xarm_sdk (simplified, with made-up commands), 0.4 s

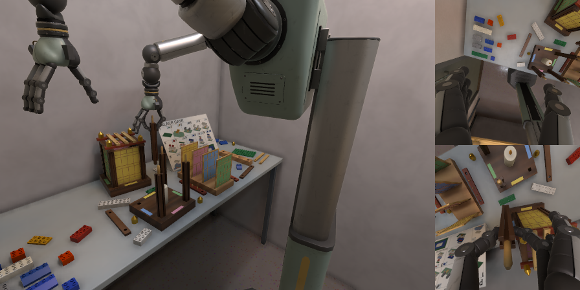R 604 -93 316, 0 3 -100, 49 87 3, 15, tips 0 -19 143, 23 78 145, 0 14 145, -23 78 145. L 503 313 497, 1 0 -100, 0 -100 0, 126, tips 0 76 145, 23 -74 147, 0 -74 147, -23 -74 147. Base. Camera -96 644 604, 42 -84 -34, -89 -46 4
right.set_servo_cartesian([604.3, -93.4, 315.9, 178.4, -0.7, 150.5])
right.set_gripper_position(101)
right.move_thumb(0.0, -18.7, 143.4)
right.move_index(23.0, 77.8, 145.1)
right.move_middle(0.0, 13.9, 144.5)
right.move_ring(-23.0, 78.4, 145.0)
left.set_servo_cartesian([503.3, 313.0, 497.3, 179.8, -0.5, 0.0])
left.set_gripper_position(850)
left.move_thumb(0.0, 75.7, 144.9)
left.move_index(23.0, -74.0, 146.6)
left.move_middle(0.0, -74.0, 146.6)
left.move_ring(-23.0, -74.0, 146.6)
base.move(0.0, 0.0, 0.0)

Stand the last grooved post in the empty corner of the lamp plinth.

right.set_servo_cartesian([570.1, 1.9, 298.9, 178.2, -0.5, 162.1])
right.set_gripper_position(1)
right.move_thumb(0.0, 9.2, 129.0)
right.move_index(23.0, 77.7, 145.2)
right.move_middle(0.0, -25.3, 119.0)
right.move_ring(-23.0, 78.0, 145.2)
left.set_servo_cartesian([503.1, 313.4, 497.1, 179.8, -0.5, 0.0])
base.move(-0.1, -0.1, 0.0)
